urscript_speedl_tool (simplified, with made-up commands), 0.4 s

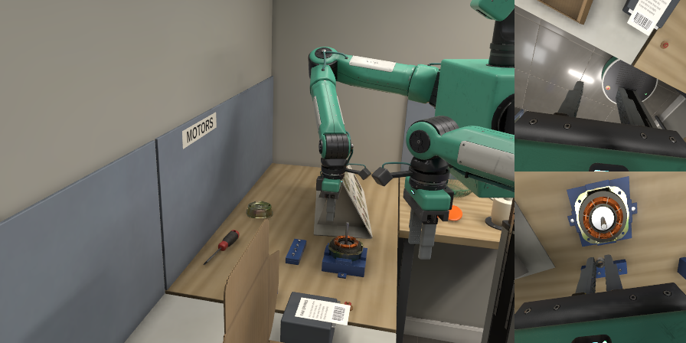R 217 578 1295, 0 100 0, -27 0 -96, 14. L 308 425 819, 0 100 0, -1 0 100, 51. Base. Camera 1563, 0 32 95, 100 0 0

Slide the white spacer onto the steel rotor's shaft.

right: speedl(in_tool([0.117, 0.032, -0.023, 0.00, 0.00, 0.00]), a=5)
right: rq_move(234)
left: speedl(in_tool([0.000, -0.001, 0.000, 0.00, 0.00, 0.00]), a=5)
left: rq_move(138)
set_base([0.000, 0.000, 0.000])
